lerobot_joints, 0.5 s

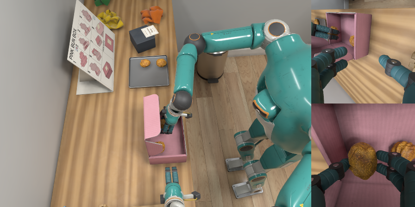R joints 99 31 -68 85 67 -98 -11, 558 -28 82, 29 -16 -94, 13 98 -13, 38, tips 0 -28 145, 12 27 146, -12 27 147. L joints 78 62 -38 63 118 -94 -75, 573 244 159, -7 -71 -71, 6 70 -71, 50, tips 0 34 146, 12 -33 147, -12 -33 147. Torso joints 447. Base. Camera 622 530 1115, -4 -54 -84, -99 15 -5
{"right_j1.pos": 99.4, "right_j2.pos": 31.4, "right_j3.pos": -68.3, "right_j4.pos": 85.1, "right_j5.pos": 67.1, "right_j6.pos": -97.5, "right_j7.pos": -11.5, "right_grip.pos": 30, "right_thumb_x.pos": 0.0, "right_thumb_y.pos": -27.7, "right_thumb_z.pos": 145.1, "right_index_x.pos": 11.5, "right_index_y.pos": 27.4, "right_index_z.pos": 146.5, "right_middle_x.pos": -11.5, "right_middle_y.pos": 26.9, "right_middle_z.pos": 146.6, "left_j1.pos": 78.1, "left_j2.pos": 61.5, "left_j3.pos": -37.6, "left_j4.pos": 62.7, "left_j5.pos": 118.1, "left_j6.pos": -94.1, "left_j7.pos": -74.7, "left_grip.pos": 40, "left_thumb_x.pos": 0.0, "left_thumb_y.pos": 34.1, "left_thumb_z.pos": 145.7, "left_index_x.pos": 11.5, "left_index_y.pos": -32.8, "left_index_z.pos": 146.6, "left_middle_x.pos": -11.5, "left_middle_y.pos": -33.0, "left_middle_z.pos": 146.9, "t1.pos": 446.6, "forward.pos": 0.0, "left.pos": 0.0, "turn_left.pos": 0.0}

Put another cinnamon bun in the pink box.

{"right_j1.pos": 95.9, "right_j2.pos": 28.3, "right_j3.pos": -70.5, "right_j4.pos": 78.4, "right_j5.pos": 62.9, "right_j6.pos": -91.7, "right_j7.pos": -14.5, "right_grip.pos": 28, "right_thumb_x.pos": 0.0, "right_thumb_y.pos": -27.2, "right_thumb_z.pos": 144.7, "right_index_x.pos": 11.5, "right_index_y.pos": 26.0, "right_index_z.pos": 146.2, "right_middle_x.pos": -11.5, "right_middle_y.pos": 27.0, "right_middle_z.pos": 146.5, "left_j1.pos": 78.0, "left_j2.pos": 61.5, "left_j3.pos": -37.6, "left_j4.pos": 62.7, "left_j5.pos": 118.1, "left_j6.pos": -94.1, "left_j7.pos": -74.7, "left_grip.pos": 40, "left_thumb_x.pos": 0.0, "left_thumb_y.pos": 34.2, "left_thumb_z.pos": 145.6, "left_index_x.pos": 11.5, "left_index_y.pos": -33.4, "left_index_z.pos": 146.5, "left_middle_x.pos": -11.5, "left_middle_y.pos": -33.1, "left_middle_z.pos": 146.8, "t1.pos": 446.6, "forward.pos": -0.1, "left.pos": 0.1, "turn_left.pos": 0.0}
